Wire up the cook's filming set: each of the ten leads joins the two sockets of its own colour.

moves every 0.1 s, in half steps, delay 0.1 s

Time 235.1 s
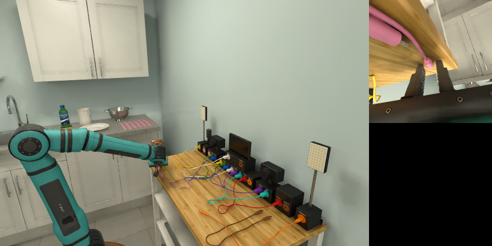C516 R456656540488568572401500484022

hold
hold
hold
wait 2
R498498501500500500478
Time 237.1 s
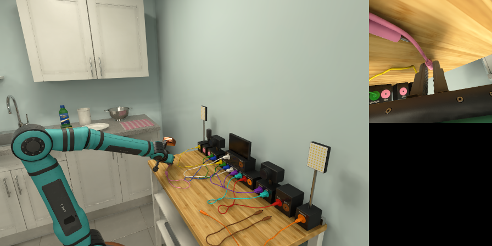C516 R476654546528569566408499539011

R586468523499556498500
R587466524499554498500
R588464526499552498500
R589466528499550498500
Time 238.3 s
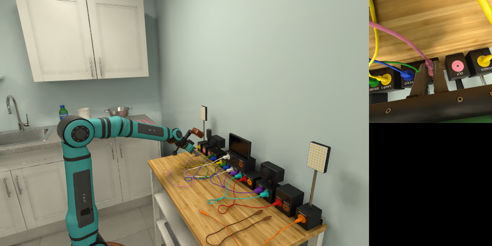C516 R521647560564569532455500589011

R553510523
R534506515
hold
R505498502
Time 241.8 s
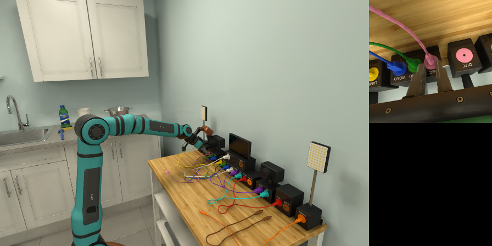C516 R533644565562574528458501591019

R445468464495472509500
R430482452497454504500
R418490442500442500500
R411496436502436499500
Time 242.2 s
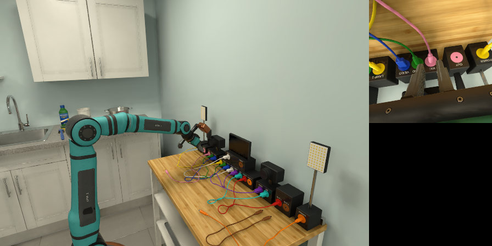C516 R524639560552578535444501583022

R408496434504432498500
R404496431504430498500
R398496427504426500500
R392498423504422500500
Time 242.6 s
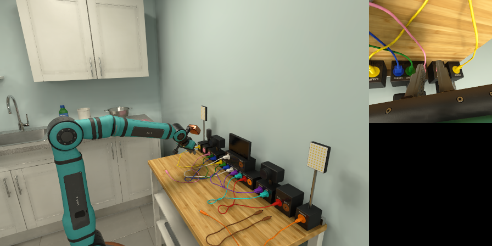C516 R509639550536577553417501556022

R381498415504414500500
R371500409506406499500
R366512403512402501500
R368526402517402503500
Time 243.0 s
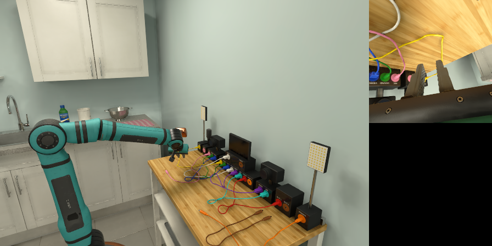C516 R490639536509575565401501512022

R388538416521418506500
R416546436521438507500
R450542460518462509500
R474532479512480507500
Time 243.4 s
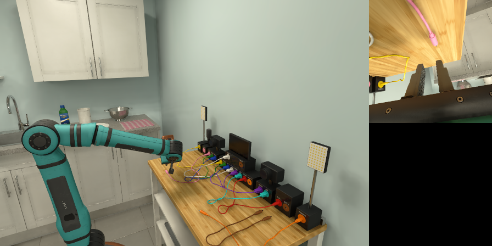C516 R472645524478567571405501469022

hold
R496508495
hold
hold
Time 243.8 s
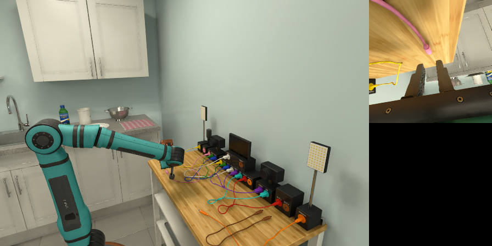C516 R471648523472563572407500464022

hold
R497514504
R495530507497498499500
R494540510
R495538509497498499500
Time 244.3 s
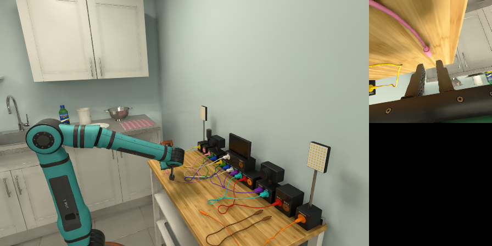C516 R470650523472564572407500464022

R496528506
R497518504
hold
hold
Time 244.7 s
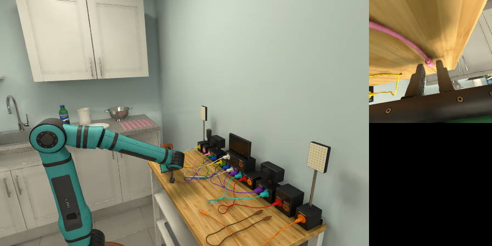C516 R470656524471565571407499463022

hold
R497498499500500500478
hold
hold
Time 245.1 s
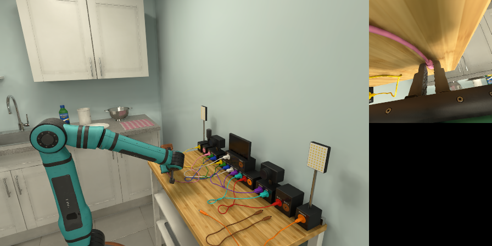C516 R470656524471565571407499463011

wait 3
R498474501494500496500
R498446501488500494500
R500414509483506493500
R506398522483516493500
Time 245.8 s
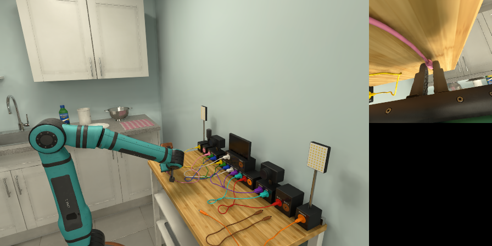C516 R470653525472567569407499463011

R521402557488542494500
R535418590495566498500
R548440612499584498500
R555456618499592498500
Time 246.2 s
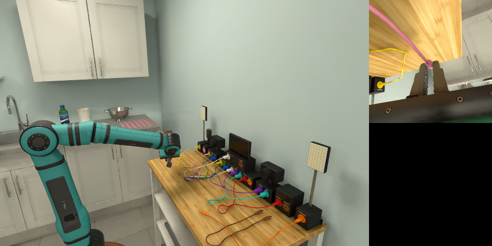C516 R473639532486573567402499480011

R556470611498590496500
R555478600501582497500
R555482591503576496500
R554488580505570496500
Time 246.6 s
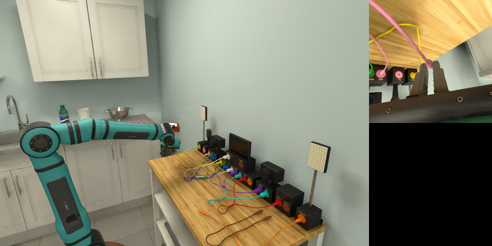C516 R482633549519575564404499529011

R555492571508564494500
R556498564510560493500
R558502556509556491500
R558506552508556489500
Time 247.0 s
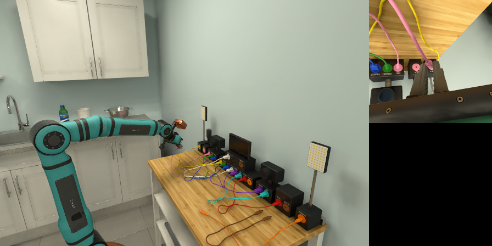C516 R492632561542573554421500562011

R564512549510554488500
R576518552511554486500
R593528555509548487500
R606546558506534490500
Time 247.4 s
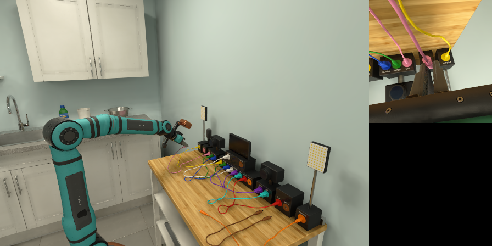C516 R502634570561567542443500582011

R603556552504520494500
R585564539503510496500
R560556527
R536540514
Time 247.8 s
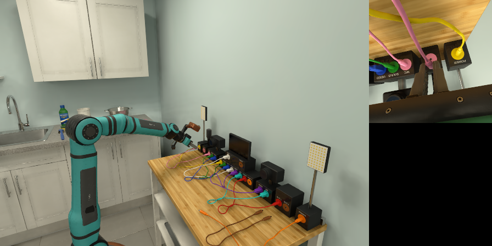C516 R519643578569564533457500590011

R517522507
R507510501
hold
hold
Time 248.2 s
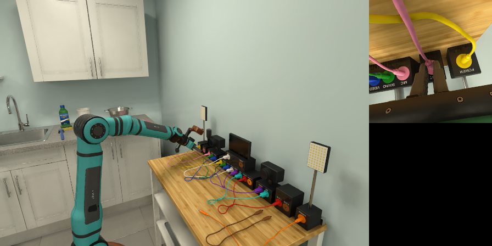C516 R523648580570563533458500591011

hold
R503496501
R508496503498500501500
R513496505
R519496507
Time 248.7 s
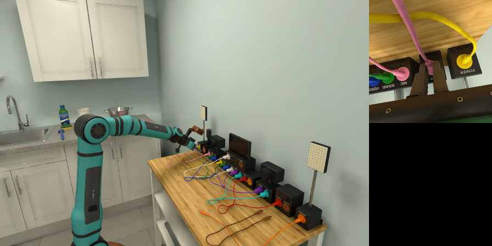C516 R524648580570563533458500591011

R522496509
R522498509
R525498510
R525498510
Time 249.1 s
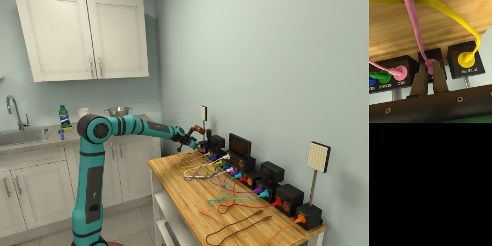C516 R527648582570564532458501591011

R523498511
hold
R514498506
hold
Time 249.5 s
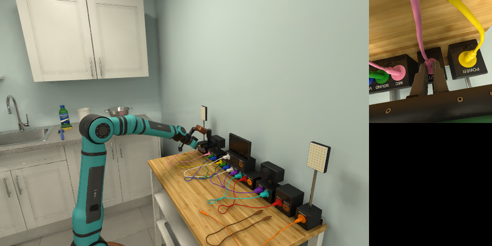C516 R528648582569565531458501591011

hold
R504498500
R496498497
R496498495
hold
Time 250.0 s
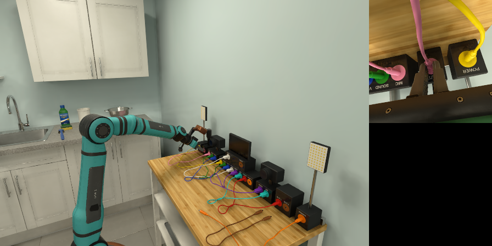C516 R529648582569565532458501591011

hold
hold
R499498498500500500510
R500498500500500500508
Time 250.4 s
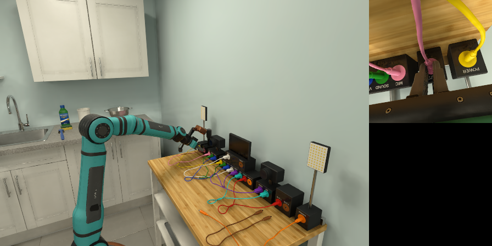C516 R529648582570564532457500591013

hold
hold
R499496498
hold
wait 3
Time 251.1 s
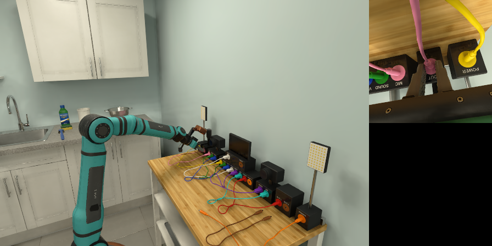C516 R529648583570564532457501591019

R490480494496500506500
R483464488495500513500
R473448482492500520500
R470444475490496520505
R476456451491486518500
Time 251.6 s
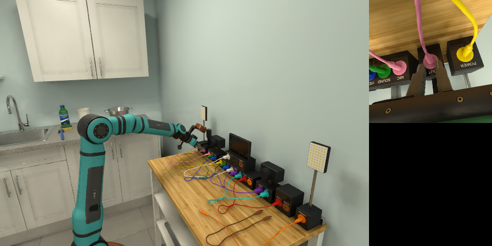C516 R527644581566568531458500591019

R484472421494472512500
R492486395496462506500
R498494381497456504500
R500496376497454504500
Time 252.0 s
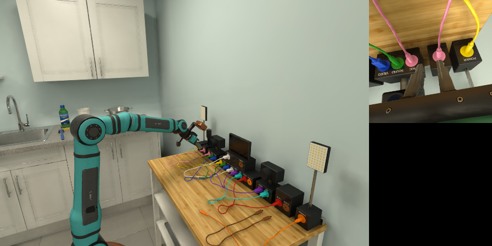C516 R523639571557575535447500585024

R500498371497452504500
R498498368497450504500
R496498360498446501500
R497498348496442502500
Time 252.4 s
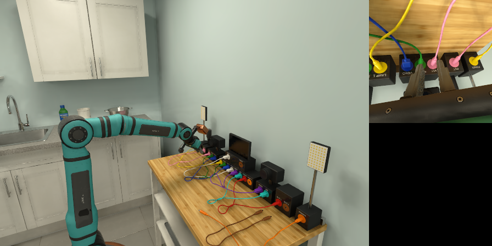C516 R523639551544576547427500568024

R496498335496438502500
R497496328496434502500
R496496322496432502500
R497498319495430503500
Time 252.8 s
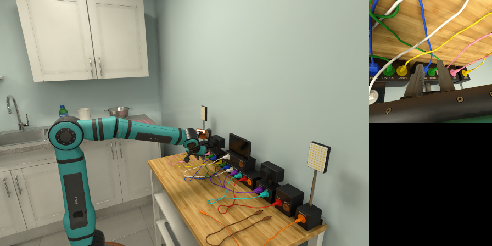C516 R522639525526578557409500541024

R497500319494430501500
R496500317492432502500
R495500316492432502500
R495500316492432502500
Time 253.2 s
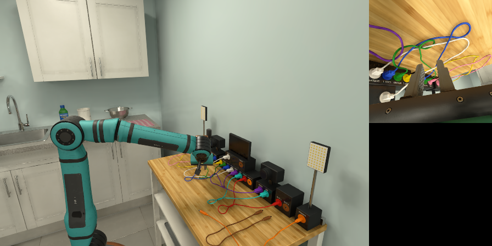C516 R521639496503579561400501504024

R495500316492430502500
R495502316493430499500
R495508316496432500500
R495522316499432503500
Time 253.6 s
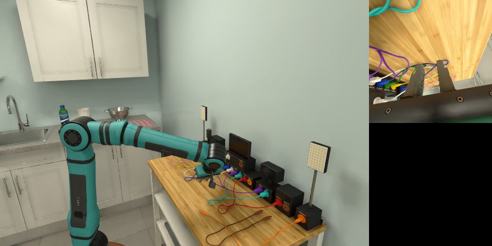C516 R520639467481581556406501466024

R496536335504440509500
R498550368509452514500
R498550412509468514500
R497538453507482510500
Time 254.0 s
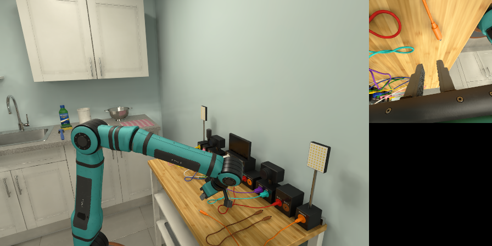C516 R519644440462579549422501437024

R498522481503490507500
R497510495
hold
hold
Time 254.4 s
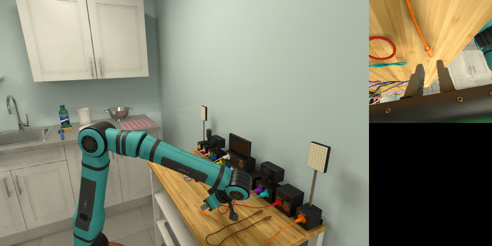C516 R519649434454575548428501431024

hold
R495512503502502504500
R489526505506502508500
R487536506509502509500
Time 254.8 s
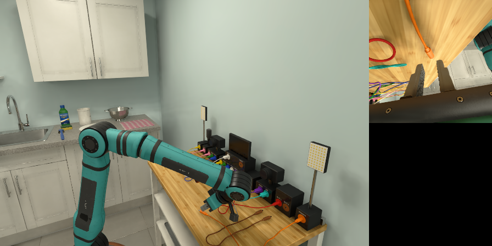C516 R518650434453574549428500431024

R487534506509500509500
R489524505508500507500
R493514503
hold
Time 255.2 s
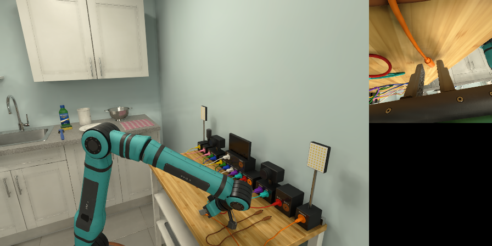C516 R517656435450569552427500431024

hold
hold
R498498501500500500476
hold
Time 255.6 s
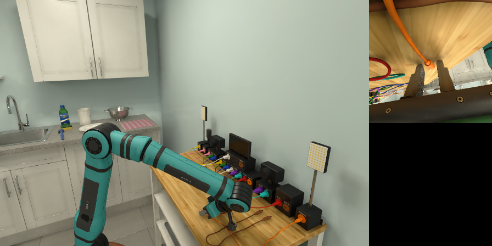C516 R517656435450568553427500431024

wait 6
R496498502
hold
hold
R496474502496500495500
R496448502491500491500
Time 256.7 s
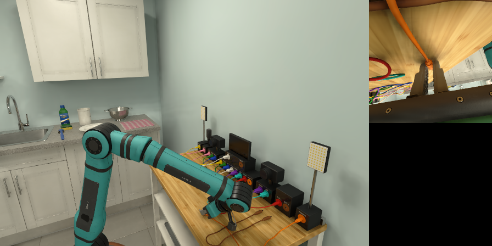C516 R517656435450568553427500431011

R501414506487506486500
R509400514484516485500
R533414535488540490500
R559440558493568495500
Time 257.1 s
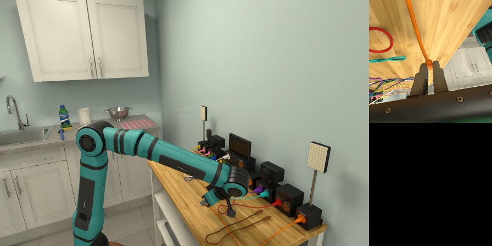C516 R518644437457575549424499435011

R582468578498592496500
R596482589498608496500
R601490593498616496500
R603494594498620496500
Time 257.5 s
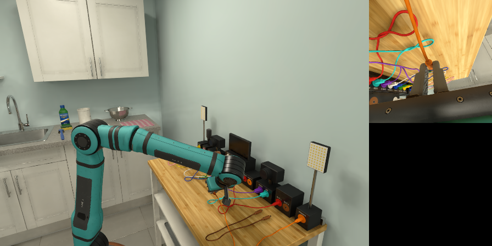C516 R531639448485578561402499478011

R606496591500620496500
R607494588504620494500
R607498584509620491500
R606500577514618487500
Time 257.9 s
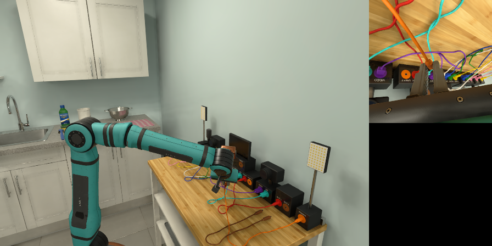C516 R549638462526578557409499542011

R602514568515608484500
R593526559514592482500
R578540547508564485500
R559546536504538489500
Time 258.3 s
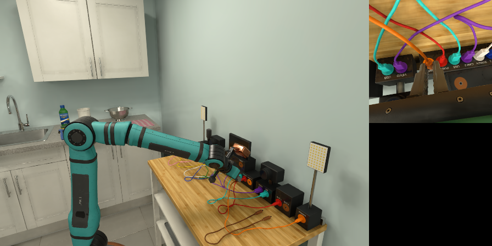C516 R566641473559572537448500585010

R538542524
R522530514501506497500
hold
hold
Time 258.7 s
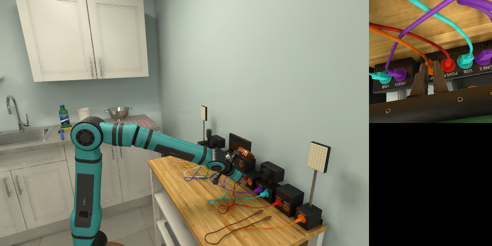C516 R573648476565569530458500591010

R498500501
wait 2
R498498501
R501498502
R508496503
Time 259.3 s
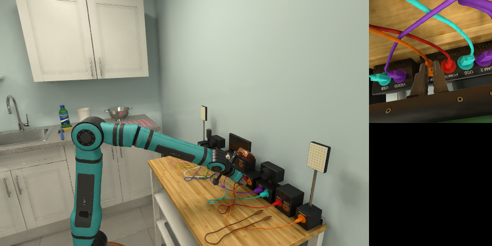C516 R573648477565569530458500591010

R512496506
R514496506
R515498508
R516496510
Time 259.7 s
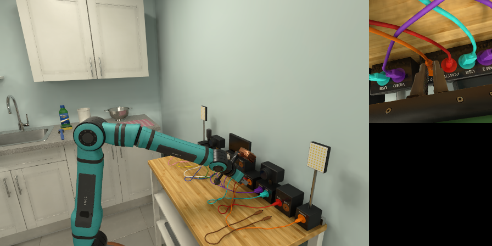C516 R575648477565569530458500591010

R518496509
R521496512
R519498511
R518498509
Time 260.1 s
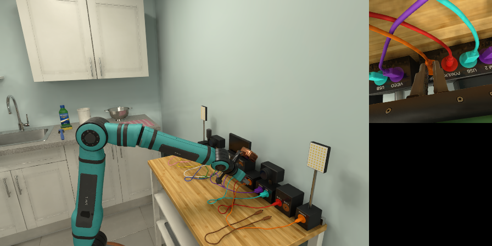C516 R577648478564570530457500590010

hold
hold
R502498504
R496498500
R493498499
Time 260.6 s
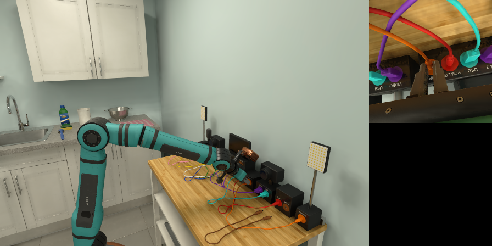C516 R577648478564571530457500590011

hold
hold
hold
R498498501501500502510
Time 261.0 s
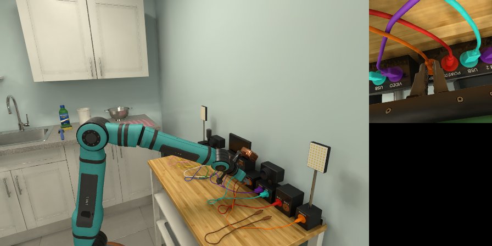C516 R577648478566569530458500591011

R498498501501500502509
hold
hold
hold
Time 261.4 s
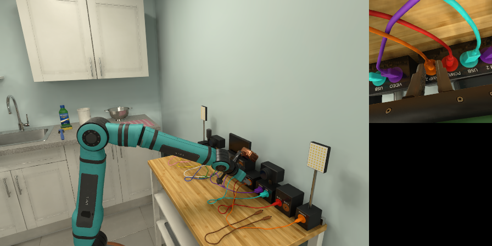C516 R577649478565569531458500591020

hold
R489482496
R480466492
R472448487
R468440480499500498503
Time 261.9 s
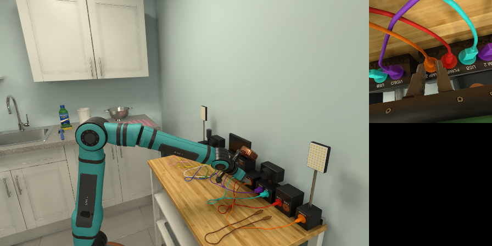C516 R576646478565570531458500591020

R478450459499502498500
R493468435
R510484397500506500500
R520492368502508499500
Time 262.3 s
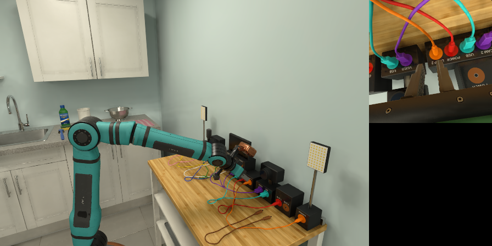C516 R573639471566569530458500591023

R527496345501510497500
R529500335501510497500
R530514337498510496500
R529528344499510498500
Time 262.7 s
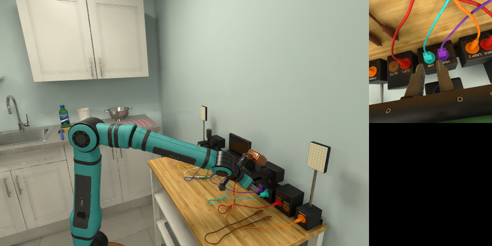C516 R577639446568568527463500593023

R522544371499508498500
R515548406499506498500
R507540446499504498500
R501528475
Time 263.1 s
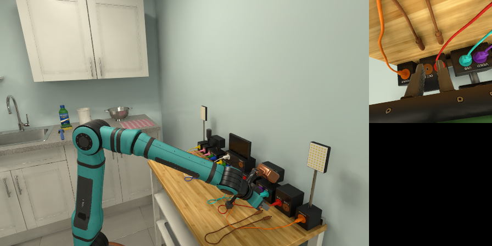C516 R580646426569568525467500594023

hold
hold
hold
hold
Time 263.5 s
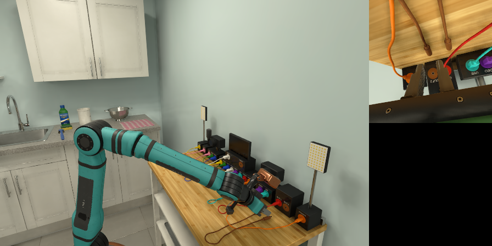C516 R581649424570567524467500594023

R502512504
R506528504
R509540505501500502500
R509538505
R506528504
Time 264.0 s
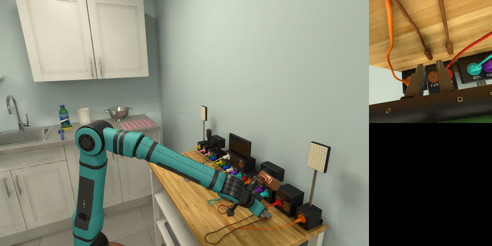C516 R582652424570568524467500595023

R502516504
hold
hold
hold
